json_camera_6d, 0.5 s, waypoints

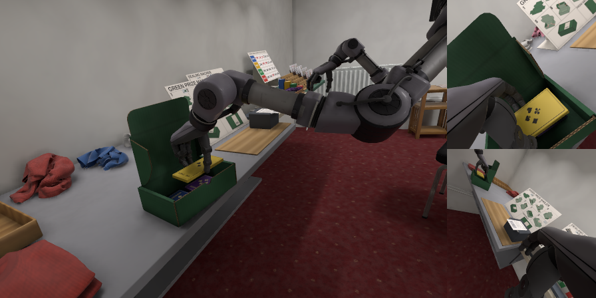R 477 -297 1260, -7 94 34, -99 -2 -14, 72, tips 15 3 124, 24 90 125, 5 91 125, -11 40 66, -27 38 60. L -74 42 681, 7 93 36, 76 18 -62, 53, tips 15 -8 124, 23 -76 125, 5 -76 126, -12 -43 56, -28 -40 51. Base. Camera 1150, -11 -93 -36
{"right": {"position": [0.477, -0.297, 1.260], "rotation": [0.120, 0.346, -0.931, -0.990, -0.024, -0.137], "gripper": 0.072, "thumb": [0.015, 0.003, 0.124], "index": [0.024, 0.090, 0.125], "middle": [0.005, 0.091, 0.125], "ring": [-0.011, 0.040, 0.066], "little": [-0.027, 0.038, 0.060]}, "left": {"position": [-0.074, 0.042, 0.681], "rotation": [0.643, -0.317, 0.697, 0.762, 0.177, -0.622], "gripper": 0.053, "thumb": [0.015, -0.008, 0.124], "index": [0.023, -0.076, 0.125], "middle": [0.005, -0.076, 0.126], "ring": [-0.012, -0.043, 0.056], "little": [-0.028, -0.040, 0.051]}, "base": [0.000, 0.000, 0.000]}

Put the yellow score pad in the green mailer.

{"right": {"position": [0.477, -0.297, 1.260], "rotation": [0.121, 0.344, -0.931, -0.990, -0.025, -0.138], "gripper": 0.072, "thumb": [0.015, 0.003, 0.124], "index": [0.024, 0.090, 0.125], "middle": [0.005, 0.091, 0.125], "ring": [-0.011, 0.040, 0.066], "little": [-0.027, 0.038, 0.059]}, "left": {"position": [-0.088, 0.085, 0.704], "rotation": [0.619, -0.311, 0.722, 0.783, 0.164, -0.600], "gripper": 0.038, "thumb": [0.016, -0.023, 0.123], "index": [0.023, -0.070, 0.124], "middle": [0.005, -0.069, 0.123], "ring": [-0.012, -0.043, 0.056], "little": [-0.027, -0.040, 0.051]}, "base": [0.000, 0.000, 0.000]}
